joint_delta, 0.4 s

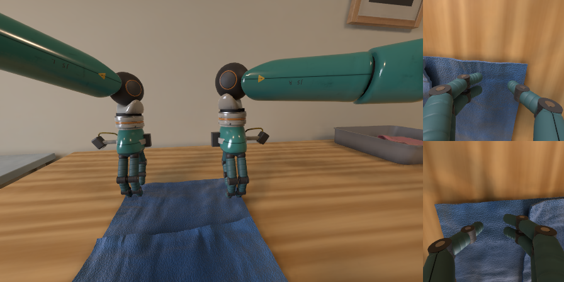R joints 79 39 -63 84 -101 92 59, 500 -106 52, -7 -1 -100, -100 0 7, 31, tips 0 -25 145, 12 24 146, -12 23 146. L joints 97 37 -95 64 -76 74 44, 556 125 39, -10 1 -100, 100 0 -10, 40, tips 0 31 146, 12 -25 147, -12 -26 147. Torso joints 467. Base. Head -9 17. Camera 200 -14 261, 94 -14 -30, -15 -99 0

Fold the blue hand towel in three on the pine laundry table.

R527459495377497488426500t500500500i500500500m500500500 L497467506421503509456490t500492498i500504499m500505498 B500500500 E500500
